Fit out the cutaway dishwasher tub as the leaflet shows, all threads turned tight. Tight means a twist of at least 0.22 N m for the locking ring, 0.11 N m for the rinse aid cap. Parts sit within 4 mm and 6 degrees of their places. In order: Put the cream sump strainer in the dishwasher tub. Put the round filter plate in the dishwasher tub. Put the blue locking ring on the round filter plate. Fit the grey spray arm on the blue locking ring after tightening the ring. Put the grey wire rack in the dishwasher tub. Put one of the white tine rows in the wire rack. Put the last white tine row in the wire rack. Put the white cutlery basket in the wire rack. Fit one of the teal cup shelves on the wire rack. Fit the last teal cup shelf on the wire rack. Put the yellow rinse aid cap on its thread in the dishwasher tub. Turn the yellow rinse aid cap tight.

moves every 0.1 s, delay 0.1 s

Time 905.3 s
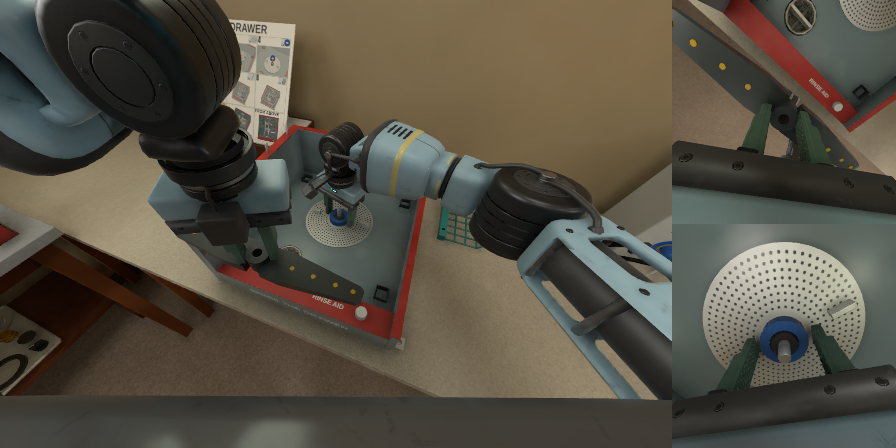C550 R503616351500600500416500555063e560554300 L475565290500600500599500513030e398516287

R500500500501444499500
R500500500501444500500
R500500500500449500494
R500500500500468500500
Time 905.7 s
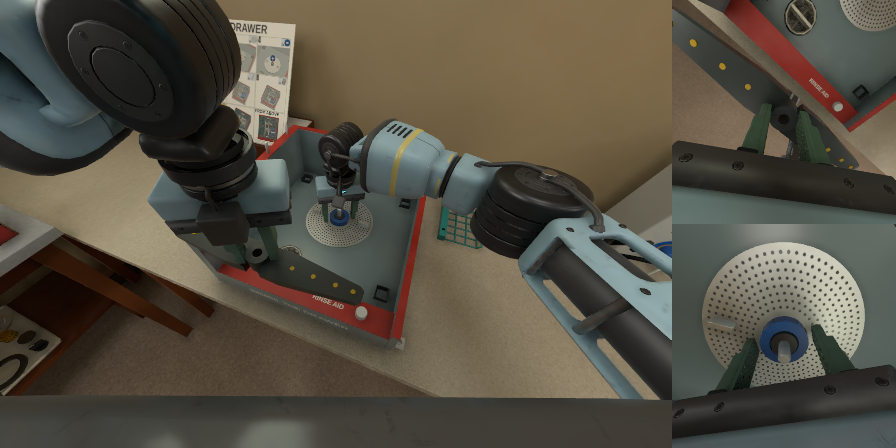C550 R503616351500600500401500483063e560553300 L475565290500600500599500513030e398516287

R500500500500489500494
R500500500500499500494
hold
R500500500500500500494
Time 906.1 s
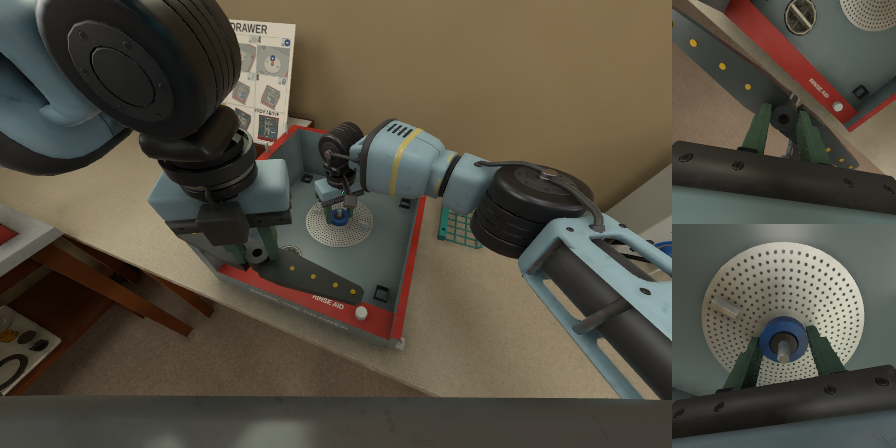C550 R503616351500600500410500456052e560553300 L475565290500600500599500513030e398516287

hold
R500500500500500499494
R500500500500504500500
R501500500500523500500
R501500500499543500500
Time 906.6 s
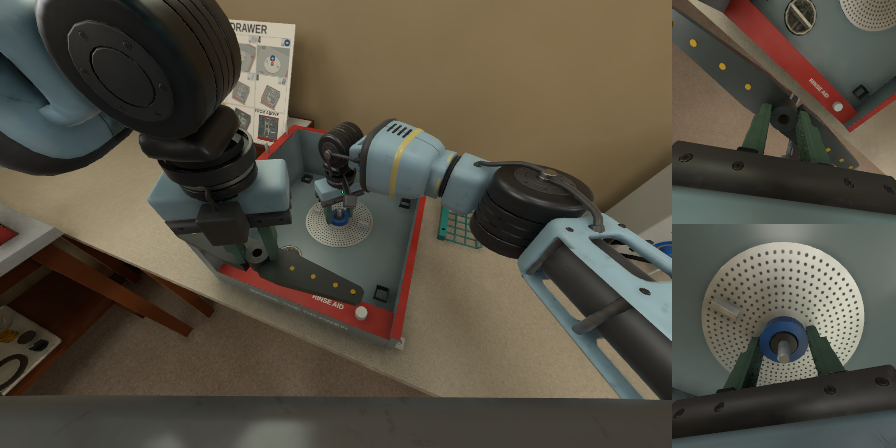C550 R503616351500600500410500457051e560553300 L475565290500600500599500513030e398516287

R500500500499551500500
R500500500499553500500
R500500500500554500500
R500500500500554500500
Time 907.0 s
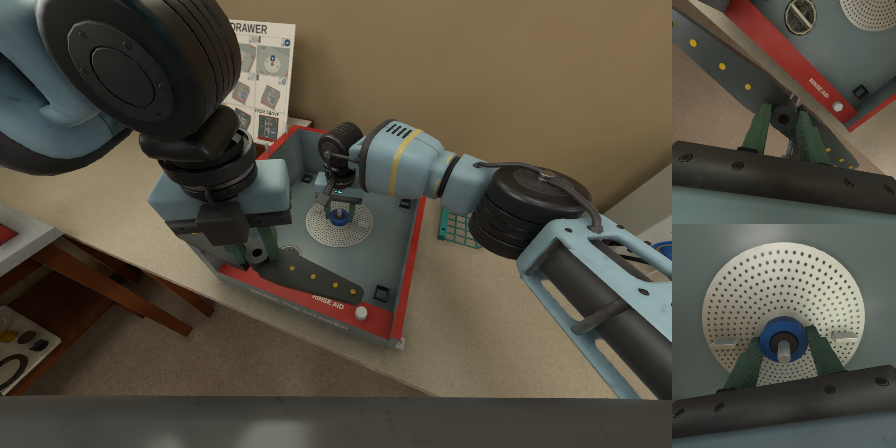C550 R503616351500600500402500519051e559553300 L475565290500600500599500513030e398516287

R500500500500554501500
R500500500500553501500
R500500500500553501500
R500500500500554501500
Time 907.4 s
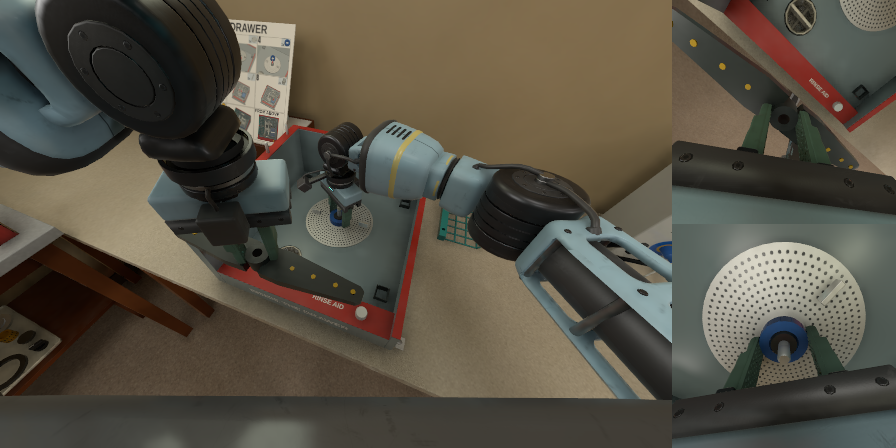C550 R503616351501600500455500589051e559554299 L475565290500600500599500513030e398516287

R500500500500553501500
R500500501500553501500
R500500501500554501500
R500500501500554501500
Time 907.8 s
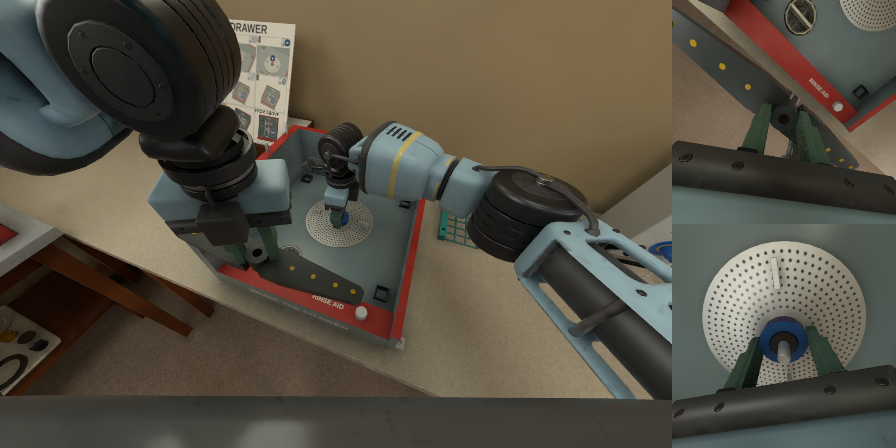C550 R503616351501600500534500594051e559555299 L475565290500600500599500513030e398516287

R500500501500554501500
R500500501500554501500
R500500501500553501500
R500500501500553502500
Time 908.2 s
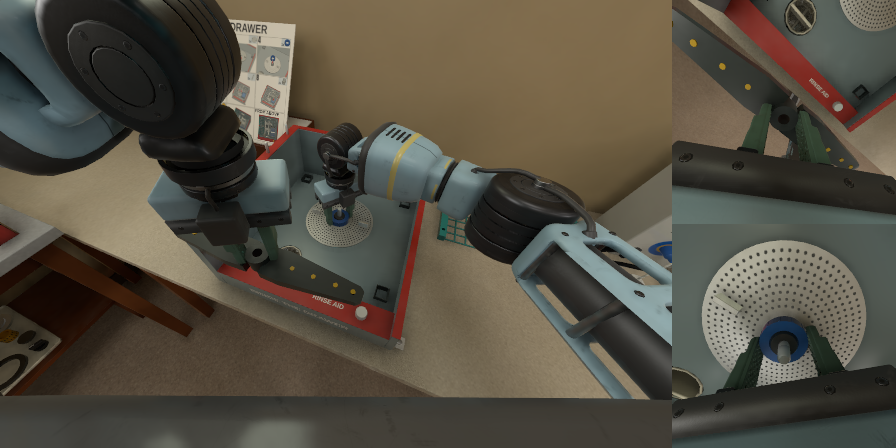C550 R503616351501600500592499539051e559556299 L475565290500600500599500513030e398516287

R500500501500554502500
R500500501500554502500
R500500501500554502500
R500500501500550501500
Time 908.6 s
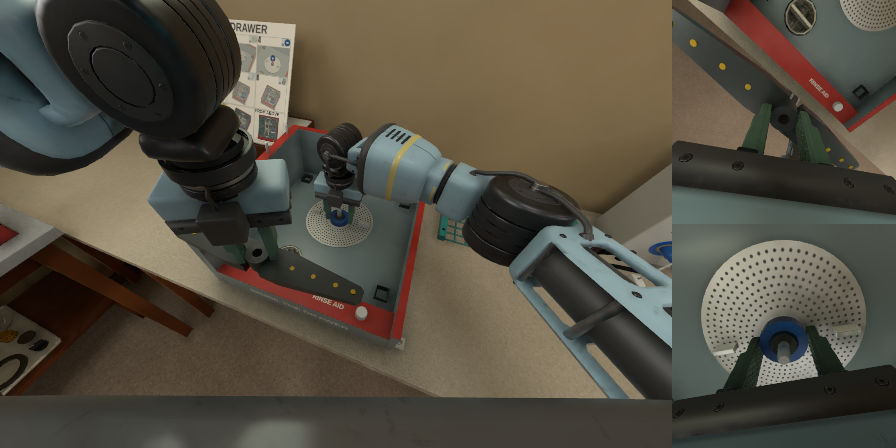C550 R503616351501600500592499460051e559557299 L475565290500600500599500513030e398516287

R500500501501531501500
hold
hold
hold
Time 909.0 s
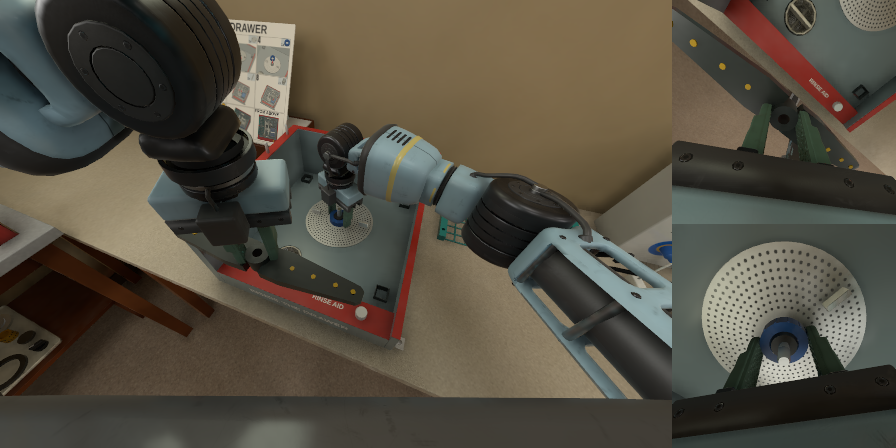C550 R503616351501600500564500423051e559558299 L475565290500600500599500513030e398516287

R500500500500502501511
hold
R500500500500501500500
hold
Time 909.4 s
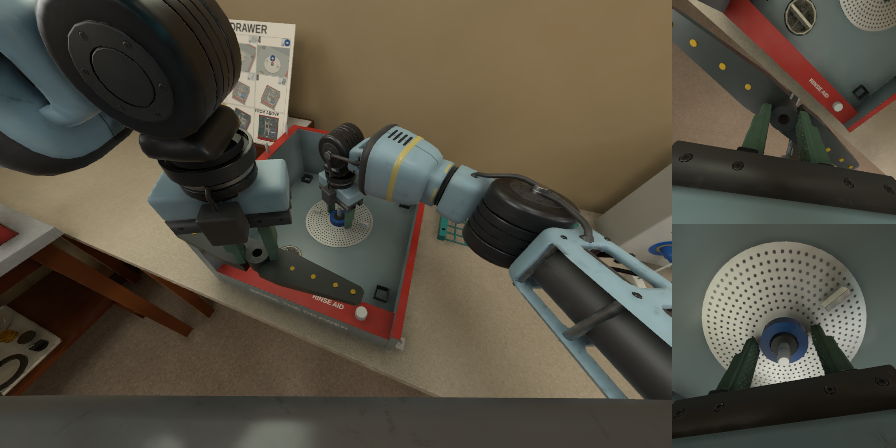C550 R503616351500600500563500422061e559558299 L475565290500600500599500513030e398516287

R500494500 L502502505
R500483500 L506506513
R504471501500499500500 L511510523
R510460501500496500500 L516514533
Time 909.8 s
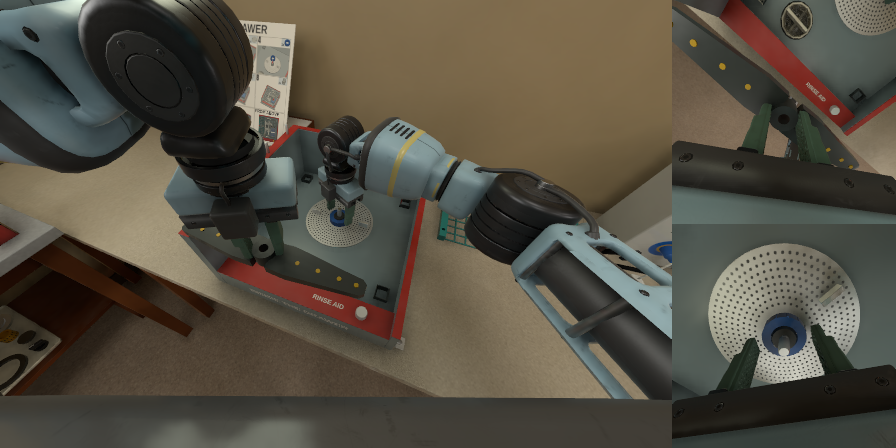C550 R503611351500600500563500422061e560556299 L476567294500600500599500513030e399517288

R523458503500490500497 L519518541
R539467505500484500500 L521520545500500499500
R551474507500480500497 L522520547e527512513
R554477507499478500500 L522520547500500500500e529512512
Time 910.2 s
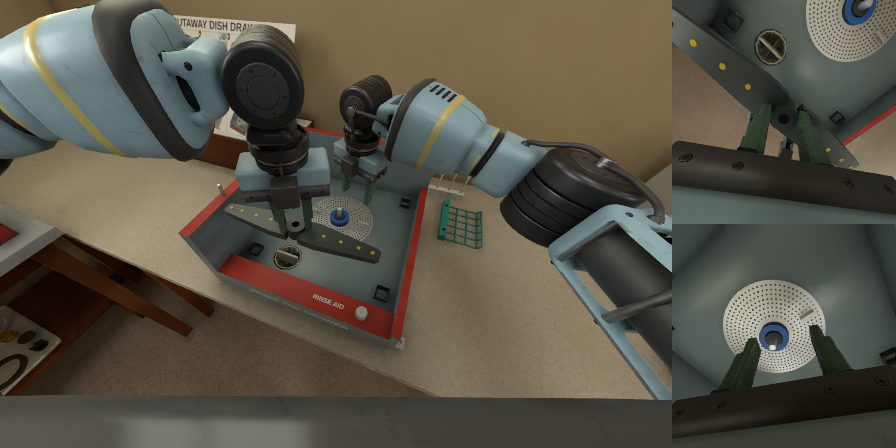C550 R516595353500600500576500435055e569548300 L485576313500600499599500514030e409523294

R554478507500477500497 L522520547e533513512
R553479507500477500500 L522521547e536513510
R554479507500477500497 L522521547500499499500e539515509
R555479507500477499500 L521520546e542515507
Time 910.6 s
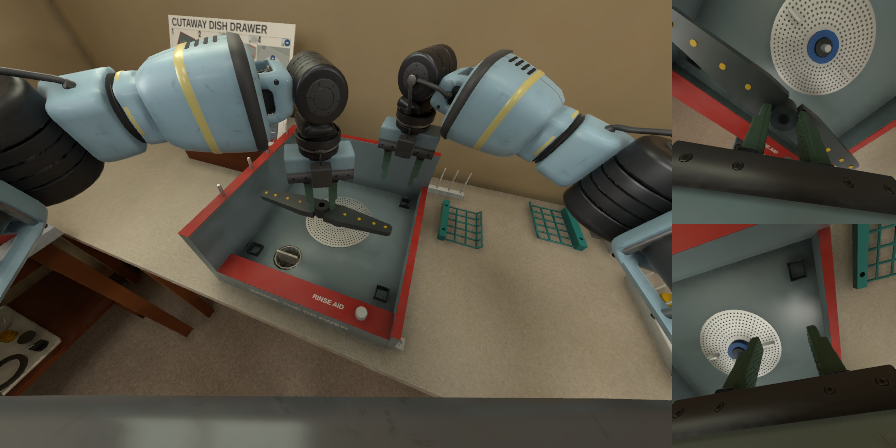C550 R537587356500600500592500461052e586543297 L493584331500600499599500514030e423529299

R555478507500477499497 L519519540e541513504
R554478507500478500500 L515517531
R554480507500478500497 L510518521
R554479507500477499500 L506517513
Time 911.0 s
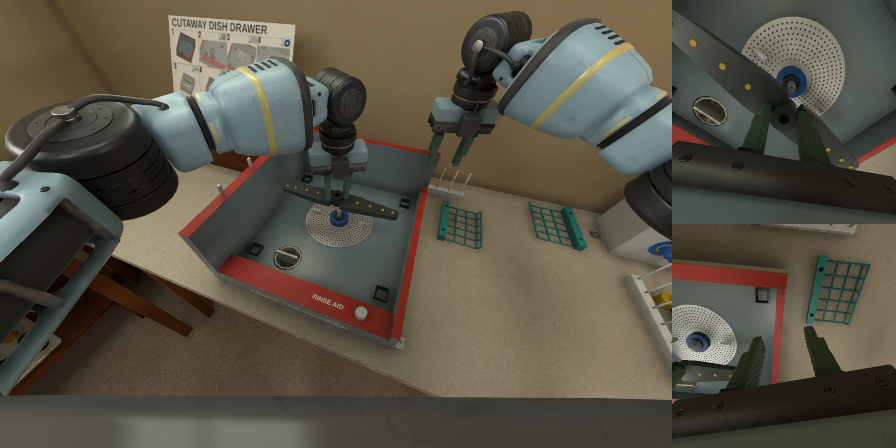C550 R564576359499600500600501499043e597538293 L502594349501600498599500514030e440535301

R552479507501478499500 L503512507
R548481506501479499500 L501505502
R540484505500483500496
R529489503500488500500 L500499500
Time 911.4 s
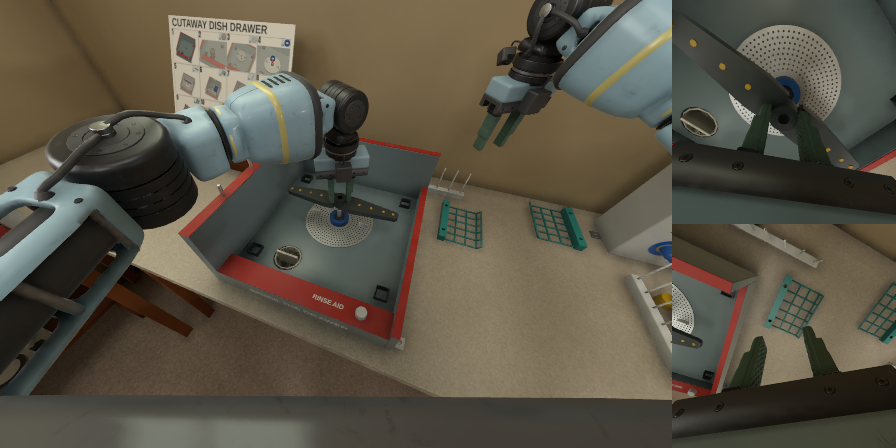C550 R586567362500600500595500531040e603533290 L503598351501600499599499514030e445539301

R517493502500492499500
R507497501
hold
hold
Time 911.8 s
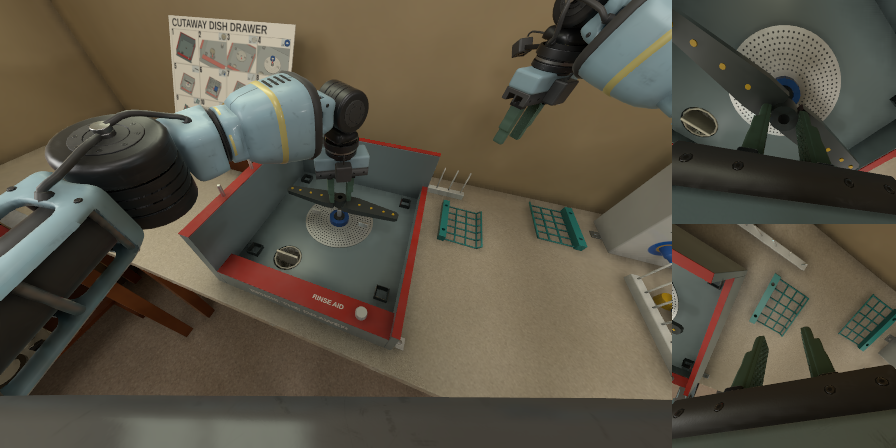C550 R593565363500600500592500540039e602530289 L503598351501600499599499514030e445539301

L500506500499501499500
L500511501
L500511501499501499500
L500509500
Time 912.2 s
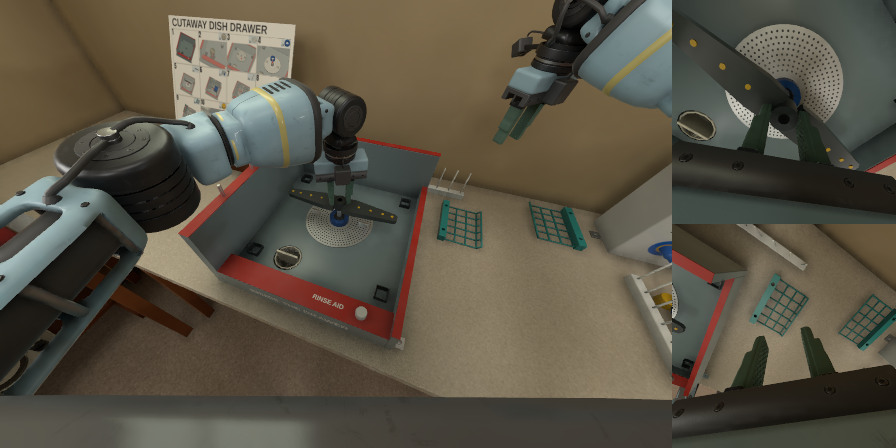C550 R593565363500600500592500539039e602530289 L503601352502600498599499514030e445541301

L500507500
L500506500
hold
hold
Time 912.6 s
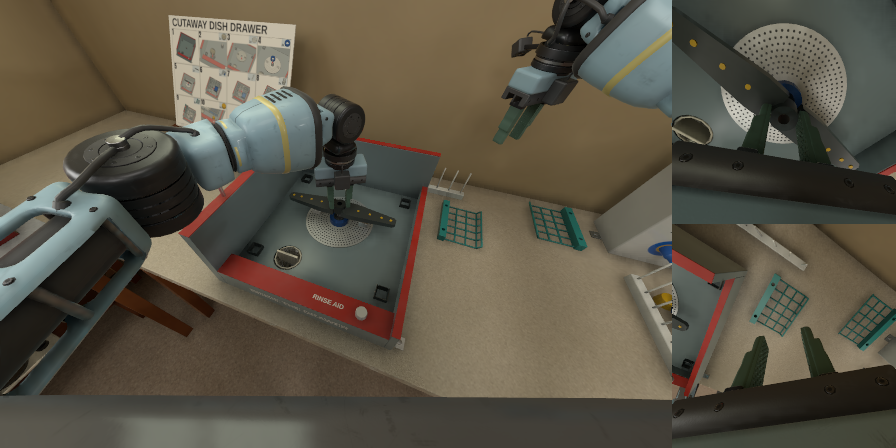C550 R593565363500600500592500539039e602530289 L503604352502600498599498513030e445543301

L500500500
hold
L500501500
L501504500
L501509500
L501511500
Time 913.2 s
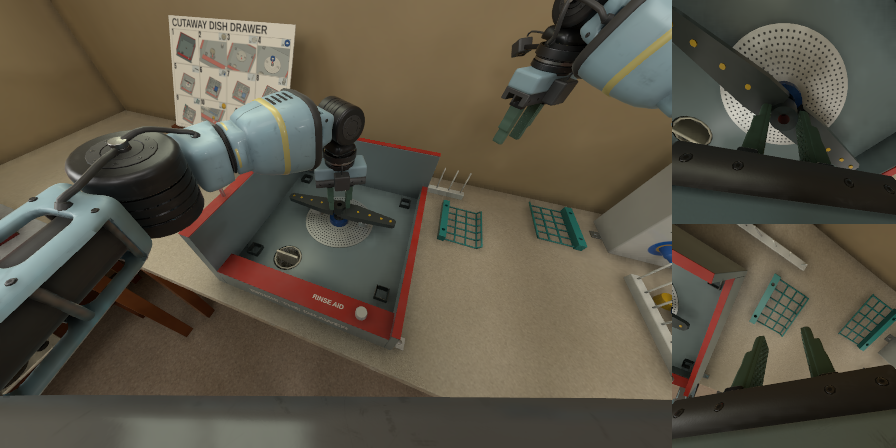C550 R593565363500600500592500539039e602530289 L503605352502600497599498513030e446543301

L500509500
L500505500
hold
hold
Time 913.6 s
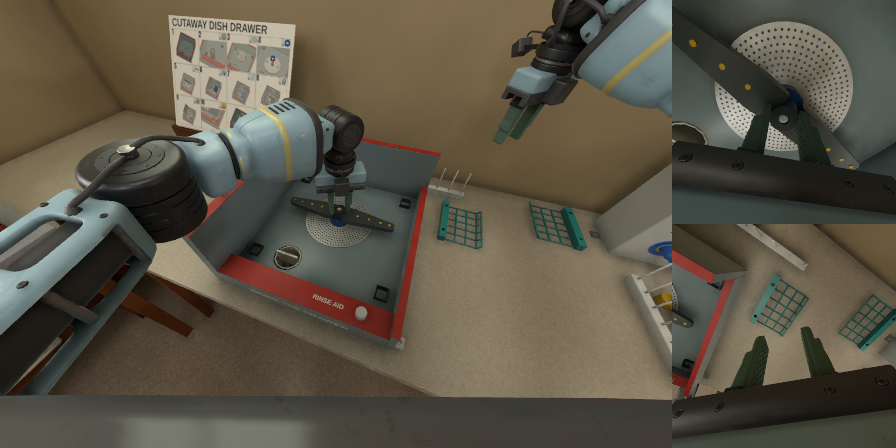C550 R593565363500600500592500539039e602530289 L503609352502600498599498513030e446545301

L501502500500500500514
hold
hold
hold
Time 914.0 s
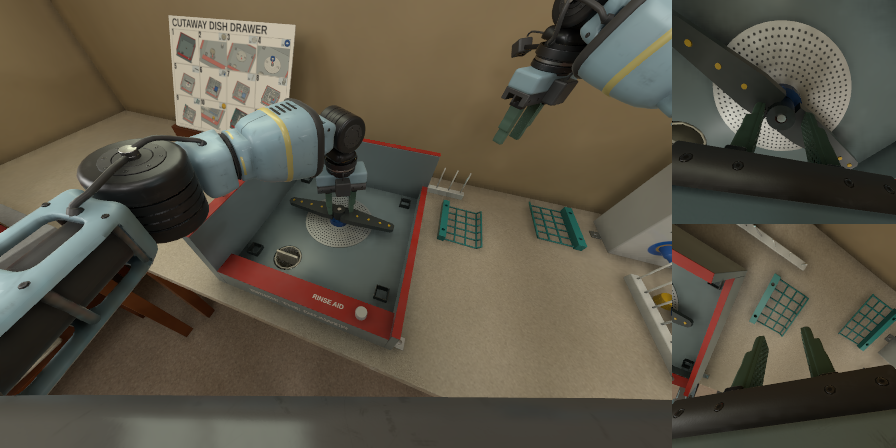C550 R593565363500600500592500539039e602530289 L503609352502600498599498513044e446545301

L498500500
L497493500
L495483498500498500496
L487476492500496500500e479481502
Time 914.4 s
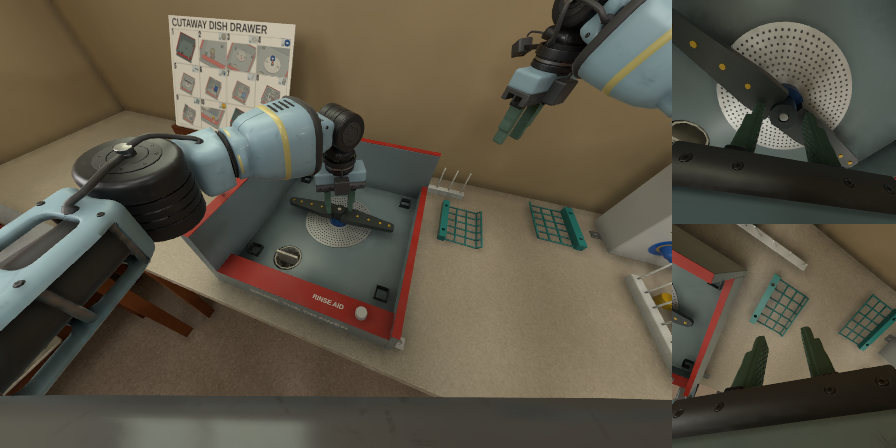C550 R593565363500600500592500539039e602530289 L503608352502600498599498513044e445545301

L477475485500494500494e464480501
L466482479500491501500e450486497
L459490475501490501497e446491495
L460495476501490501500e450493492
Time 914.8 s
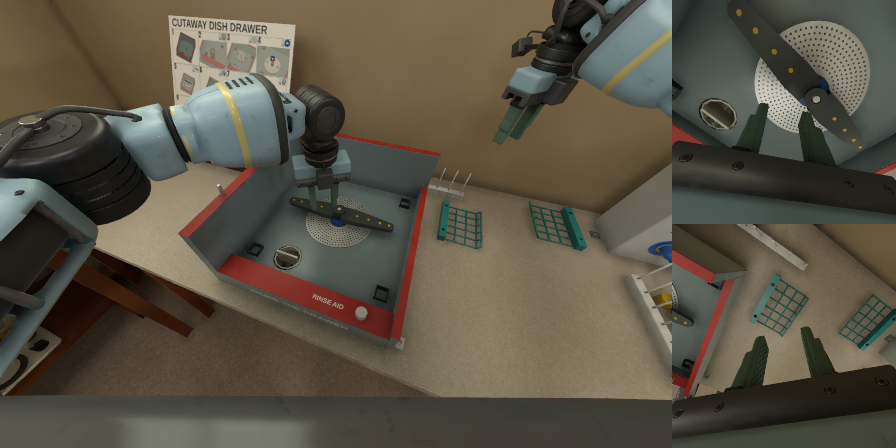C550 R593565363500600500592500539039e602530289 L493598346502600499598499522037e430538301

L466496479500491501500e459493490
L475498484500493501500
L483499489500495501500
L491500494
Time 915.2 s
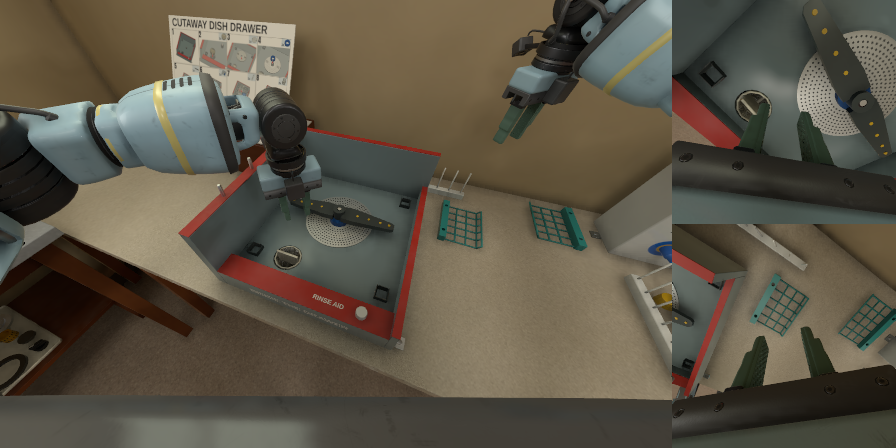C550 R593565363500600500592500539039e602530289 L478596336501600500594499535034e412535297

L497500498499499500497
L500500500499500500497
hold
L500500500
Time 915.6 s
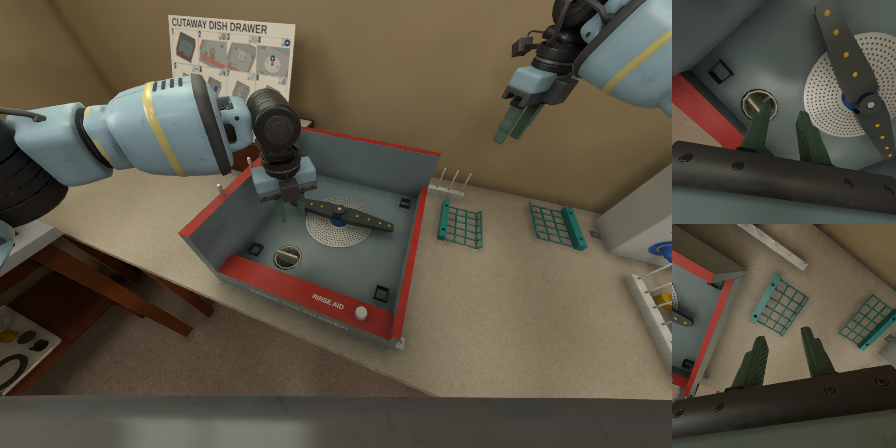C550 R593565363500600500592500539039e602530289 L476596335500600500593500537031e410535296

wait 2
B500498498
B499494490
B497487480
B496480470
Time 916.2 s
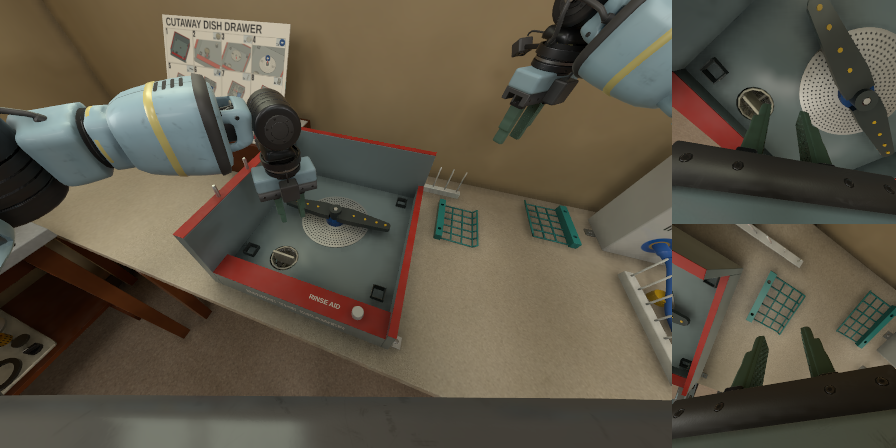C550 R593565363500600500592500539039e602530290 L476596335501600499593500537031e409535296

B495475462
B494471455
B494468450
B494467448
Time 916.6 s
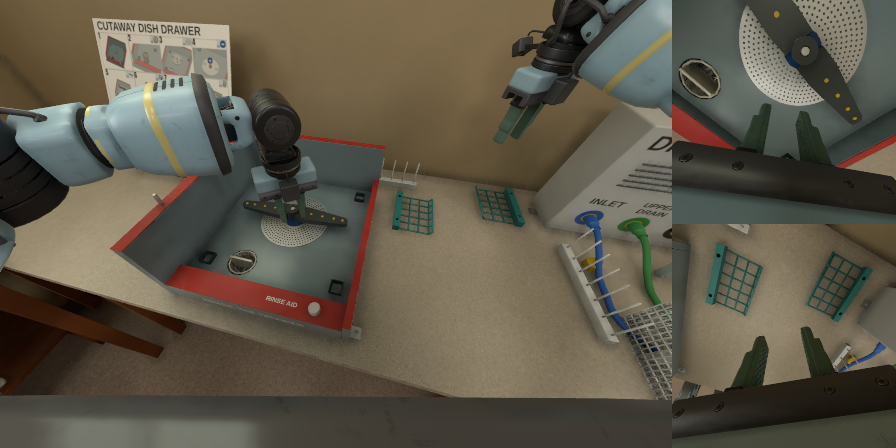C550 R593565363500600500592500539039e599530291 L476596335500600499593500537031e406535295

B493467448
B493469451
B494472456
B495476462
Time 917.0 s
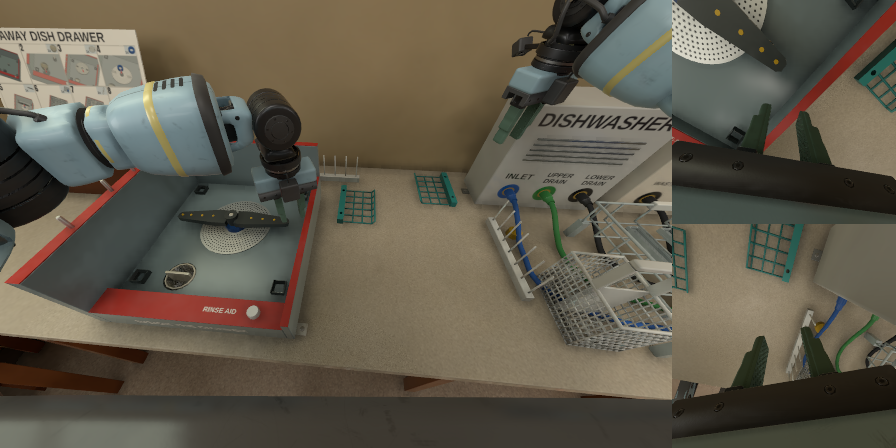C550 R593565363500600500592500539039e599530291 L476596335500600499593500537031e406535295

B497482471
B498488480
B499494491
B500496495
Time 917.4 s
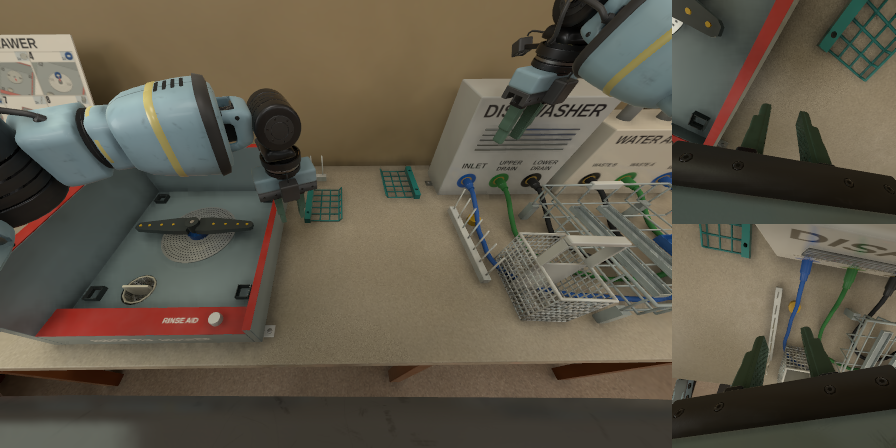C550 R592565363500600500592500539039e601530290 L476596335500600499593500537031e409535296

B502493490
B503487480
B504480470
B504473462
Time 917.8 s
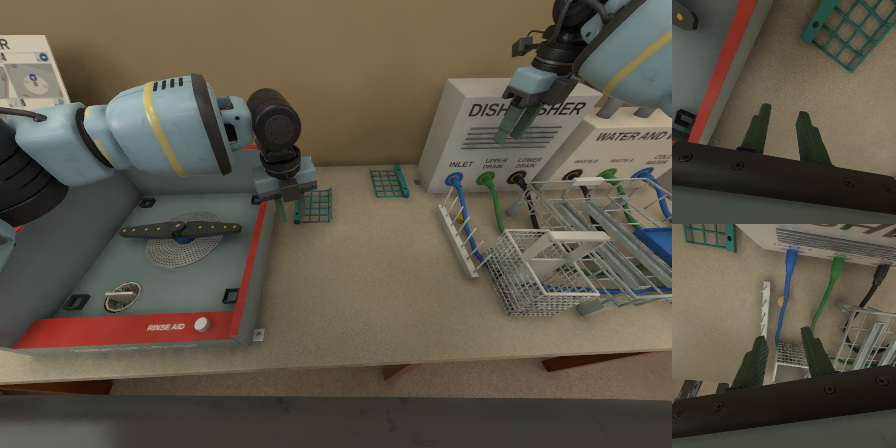C550 R593565363500600500592500539039e601530290 L476596335501600499593500537031e408535295

B505469457
B506467453
B506467451
B506467451
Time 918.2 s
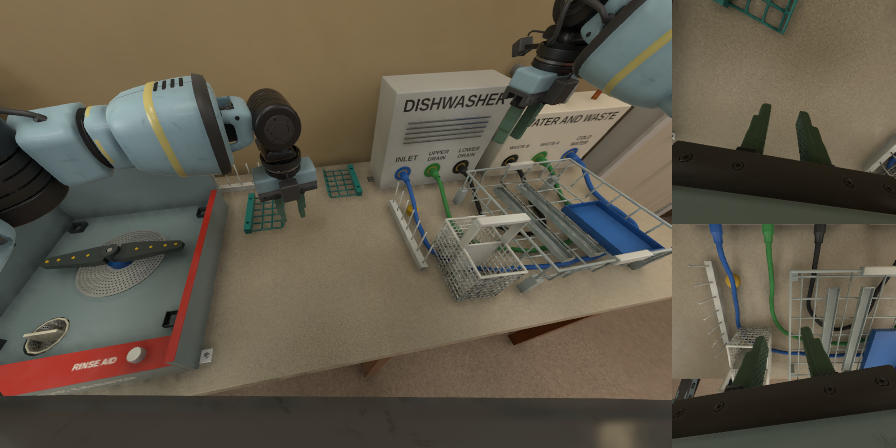C550 R593565363500600500592500539039e602530289 L476596335500600499593500537031e410535296

B505468453
B505471457
B504475464
B503480471
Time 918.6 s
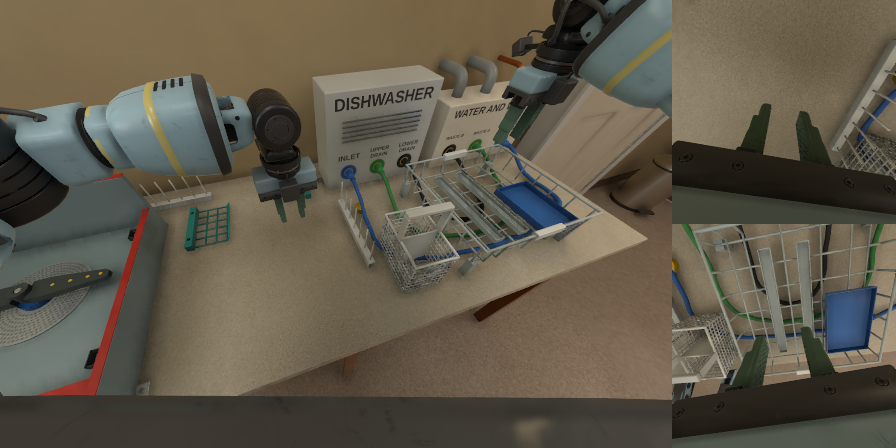C550 R592565363500600500592500539039e599530290 L476596335500600499593500537031e407535295

B503486479
B502493489
hold
hold
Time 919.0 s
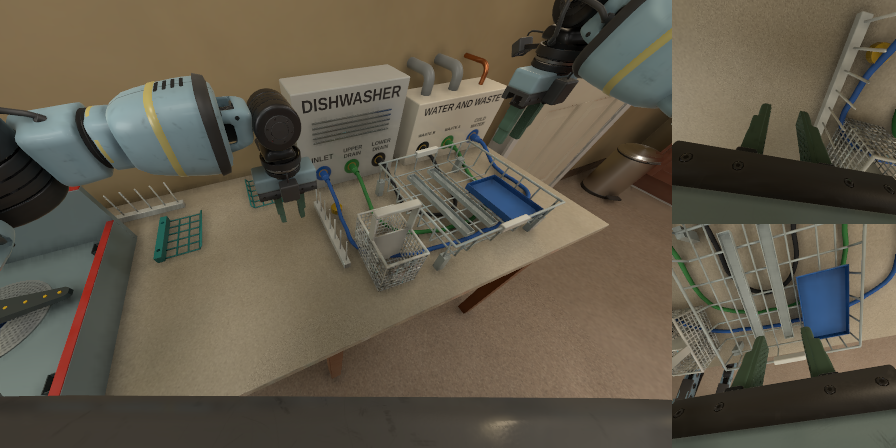C550 R592565363500600500592500539039e602530289 L476596335500600499593500537031e409535296

hold
hold
hold
hold
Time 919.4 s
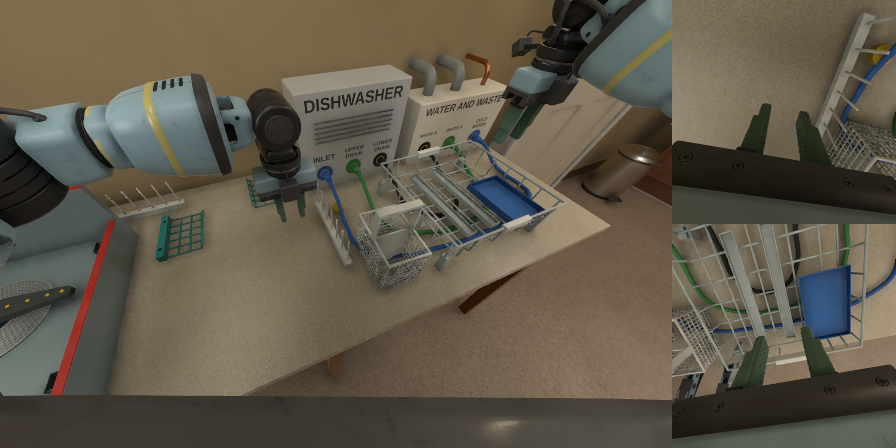C550 R593565363500600500592500539039e602530289 L476596335500600500593500537031e410535296

hold
L508498505
L519495511
L529493517500499500500
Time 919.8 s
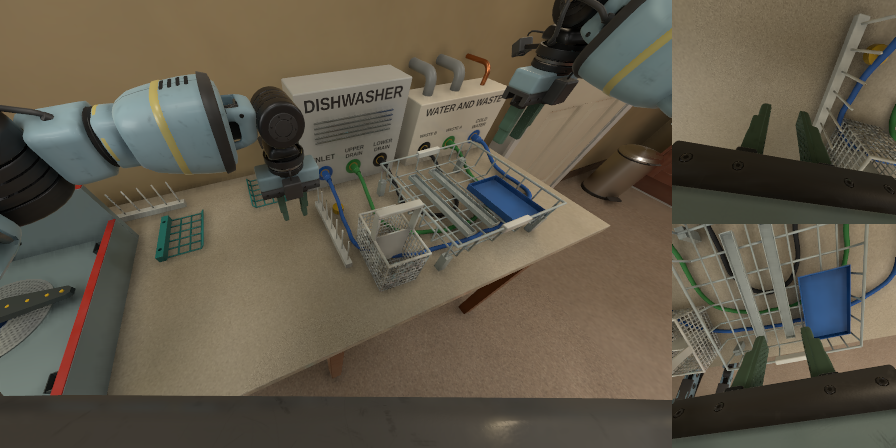C550 R593565363500600500592500539039e603530289 L479595337500600499593500537031e412535297

L535493521
L535495521
L530499518501500500500
L521505513
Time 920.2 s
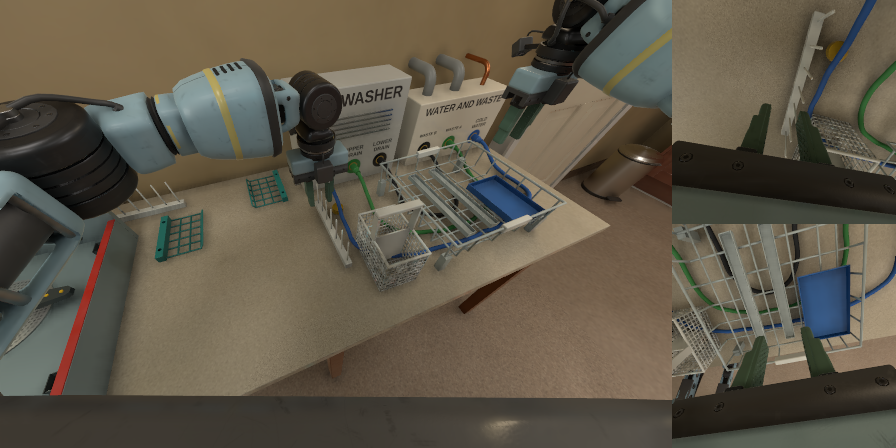C550 R593565363500600500592500539039e602530289 L491593344500600499593500538031e428535300

L511510508
L504508504501499500500
hold
hold
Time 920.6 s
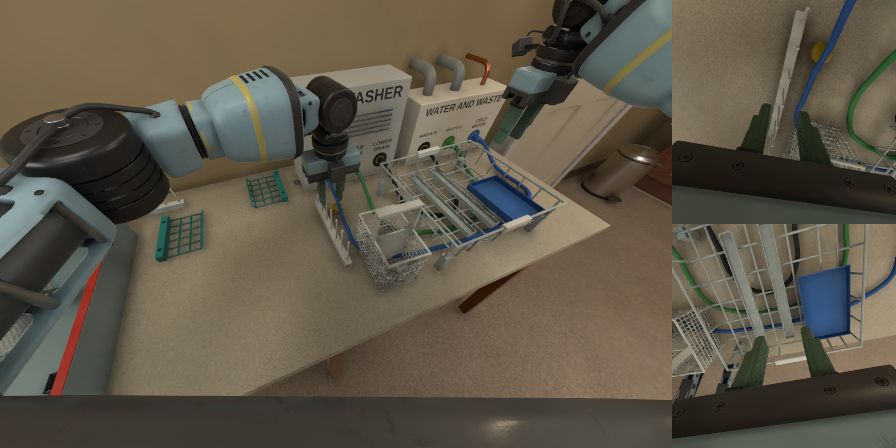C550 R593565363500600500592500539039e602530289 L497596348500600500592500538031e437537301

L496495509500501500500e504495500
L492491518
L493497518
L495506514
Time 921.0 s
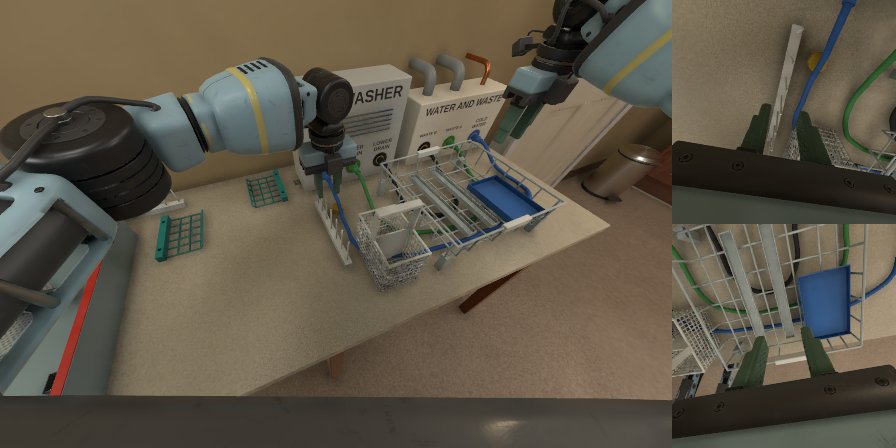C550 R593565363500600500592500539039e602530289 L495594353500600500593500538031e438536301

L497507508
hold
hold
hold
L503504491
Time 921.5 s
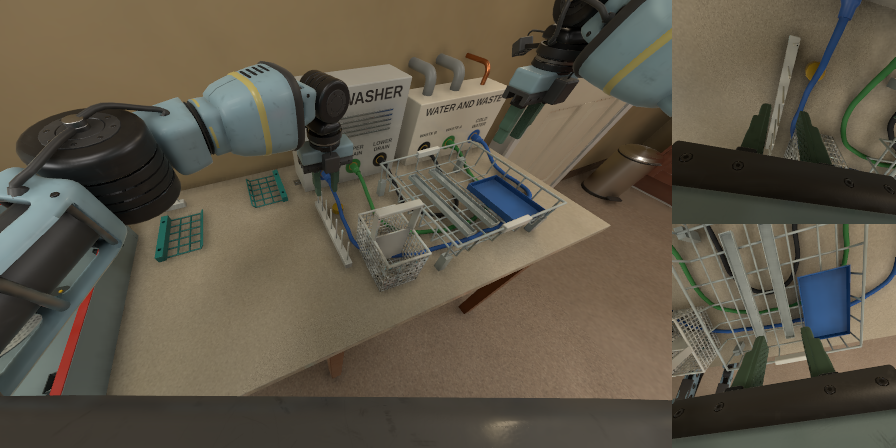C550 R593565363500600500592500539039e602530289 L494596356500600500593500537031e440537301

L506510483
L507518481
L506523484
L504527491e498511500
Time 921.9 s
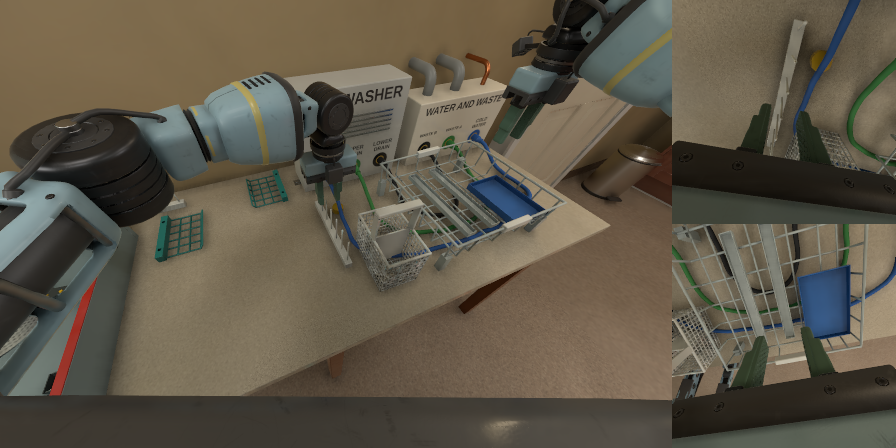C550 R593565363500600500592500539039e602530289 L496600350500600500593500538031e437539301

L501530497e503513501
L500530500e503514500
L500528500
L500521500
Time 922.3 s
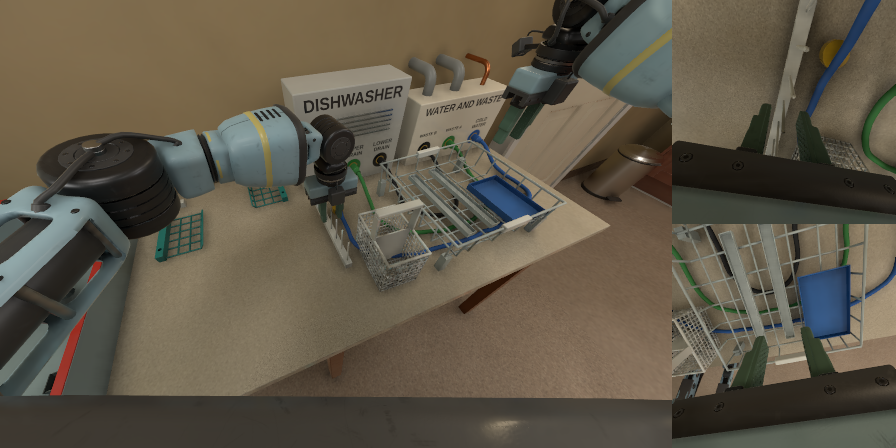C550 R593565363500600500592500539039e602530289 L497613348500600500593500538031e437545301

L500515500
L500508500
L500503500
hold
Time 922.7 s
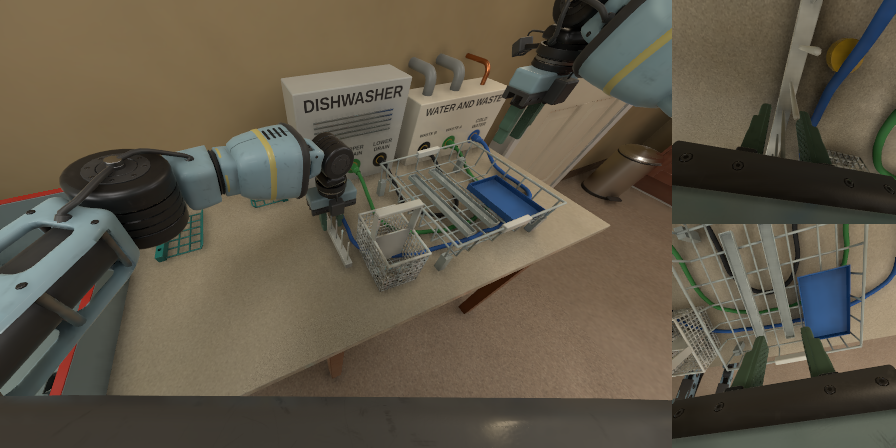C550 R593565363500600500592500539039e602530289 L497620348500600500593500538031e438549301

hold
L500500500500500500469
hold
hold
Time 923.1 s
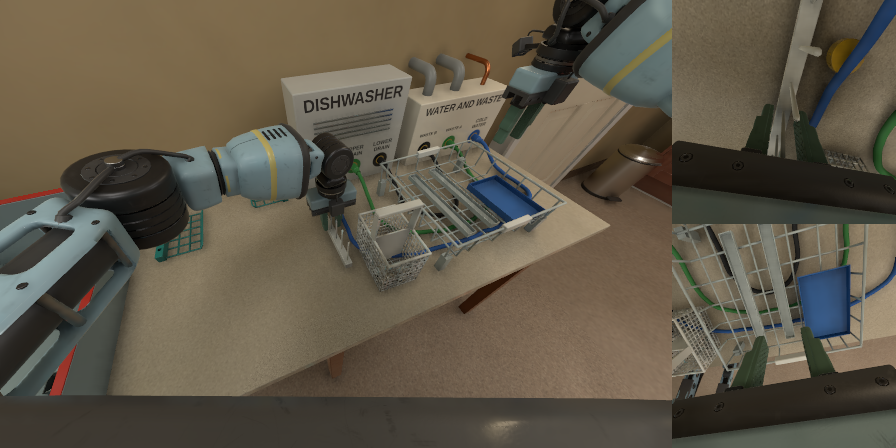C550 R593565363500600500592500539039e602530289 L497620348500600500593500538018e438549301

hold
R500502500 L500498500
R499511501 L498488500
R498522501 L495476500500501500500
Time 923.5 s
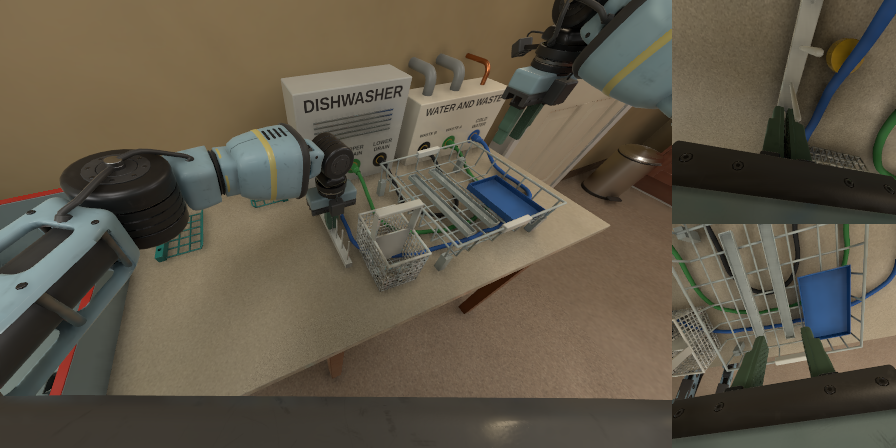C550 R592565363500600500592500539039e602530289 L497619348500600500593500538003e438549301

R498534502500501500500 L484465501500502500500
R498541502 L471460501499503500500e472477499
R497539502500501500500 L457463502499505500500e462476496
R497532502 L449468501500506500500
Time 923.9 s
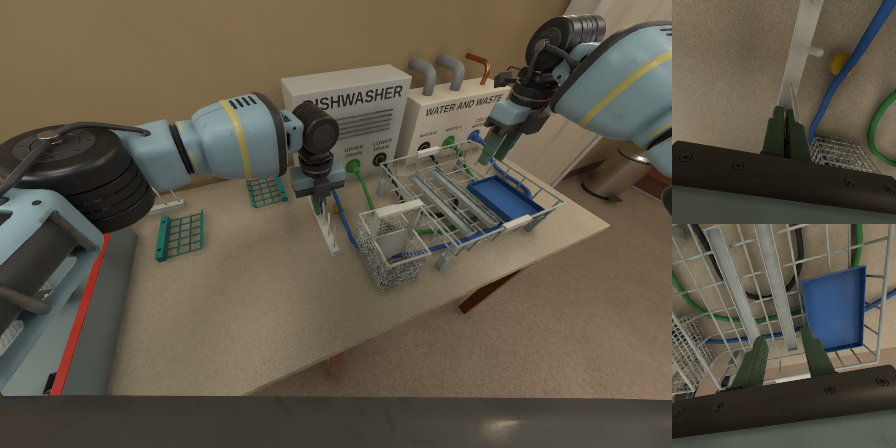C550 R591581363500600500592500538039e604538289 L488604348500600500594500534003e430541301

R498526501 L446470501500506501500
R499519500 L447470502499506501500
R500511500 L447471502499507500500e463487486
L446471502500507500500e464487484
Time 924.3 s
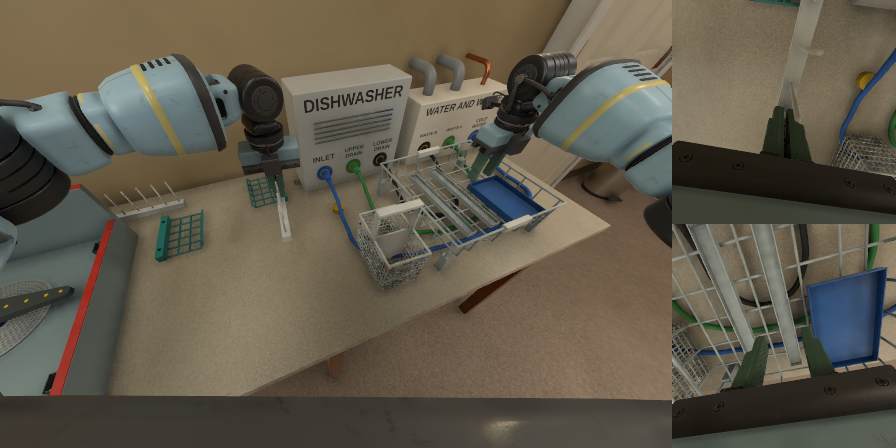C550 R591591364500600500592500538039e605543289 L464590349500600500597500525003e411534297

L445471502500506500500e468486484
L446471502499506500500
L447471502499506500500
L447471502500506501500
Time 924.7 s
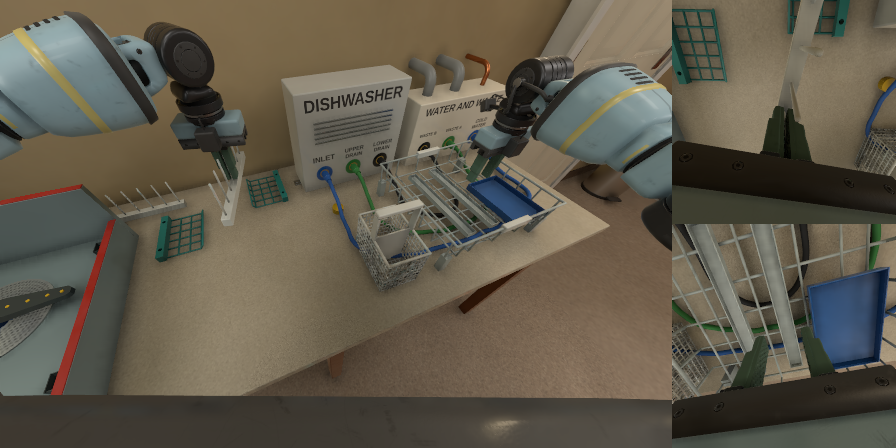C550 R591592364500600500592500538039e605544289 L440578350500600500599500515003e396529289

L446471502500506501500
L447471502500506500500e484488485
L450472502500506500500
L455475501500506500500
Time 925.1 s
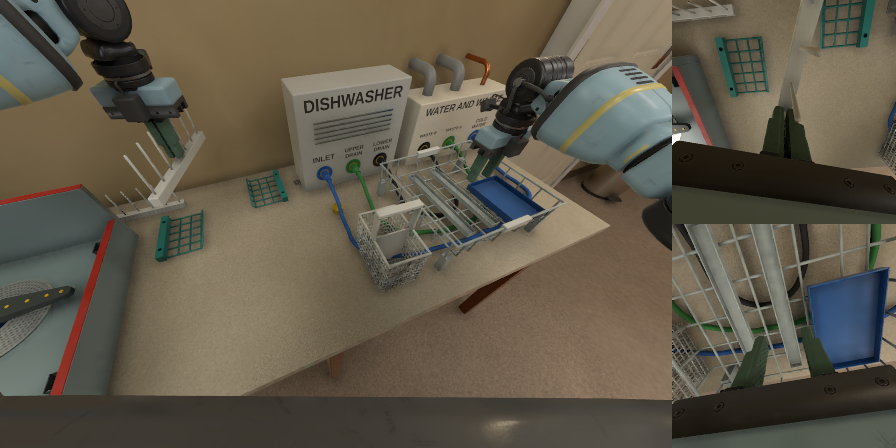C550 R591592364500600500592500538039e605544289 L417565351500600500600500505003e387525282

L465481501500504500500
L476487501500502501500
L488494501
hold
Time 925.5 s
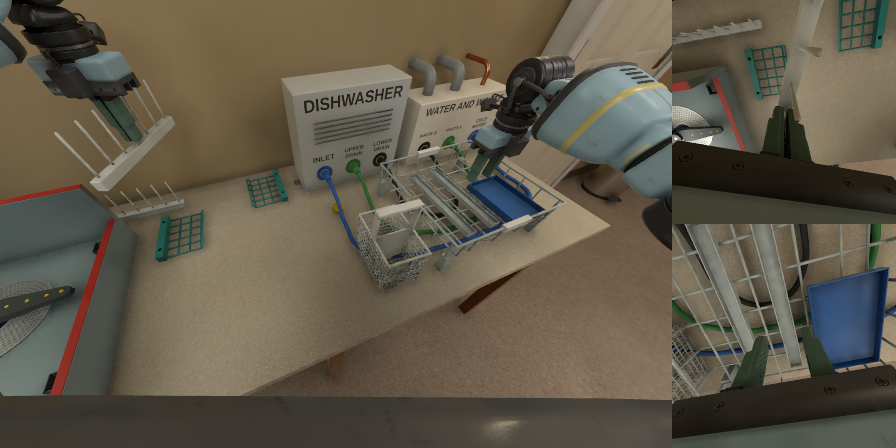C550 R591591364500600500592500538039e605544289 L403557352500600500600500500003e384522279

L500500500500501500500
hold
hold
R501509499
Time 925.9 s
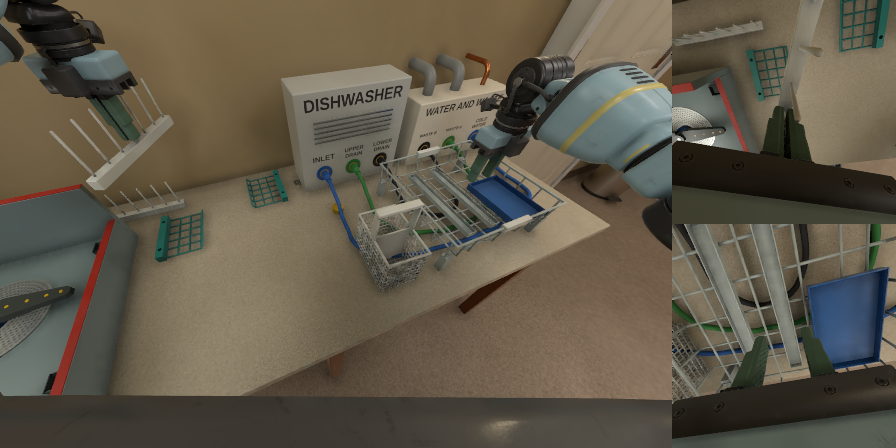C550 R591591364500600500592500538039e605544289 L402557352500600500600500499003e384522279

R501519498
R502528498501500500500
R502532498
R501531498
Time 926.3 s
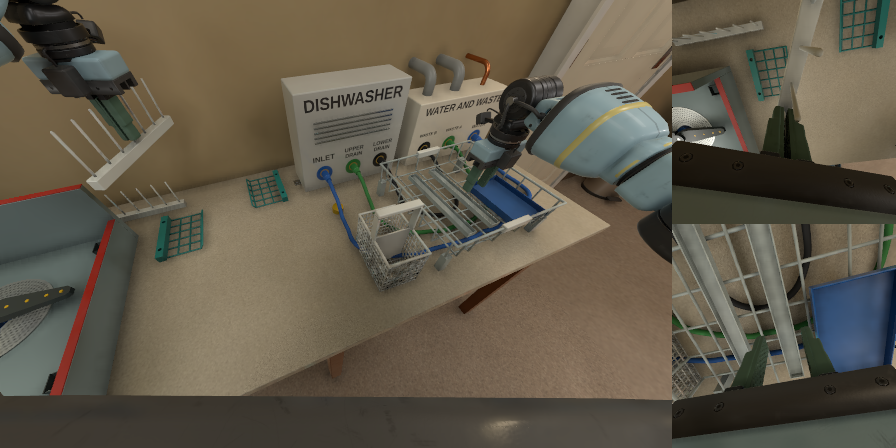C550 R591601363500600500592500538039e607547288 L402557352500600500600500499003e384522279

R500526499
R500520500
R500515500
R500508500
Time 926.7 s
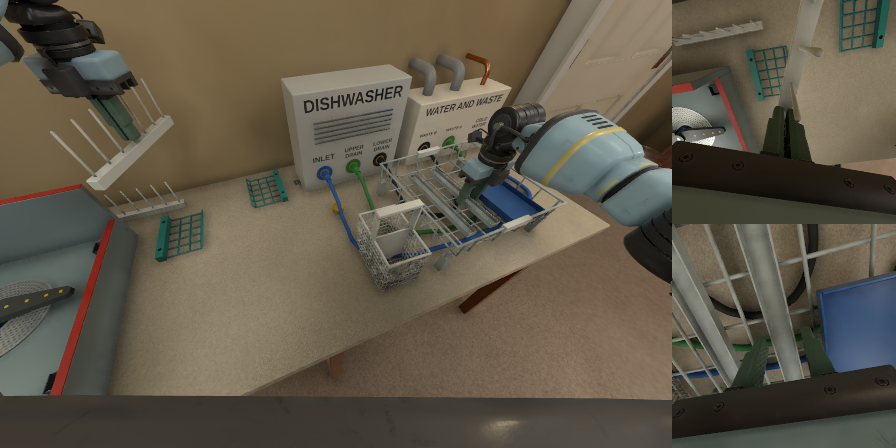C550 R592611363500600501592500538039e607553287 L402557352500600500600500499003e384522279

hold
hold
R500500500500500500476
hold
hold
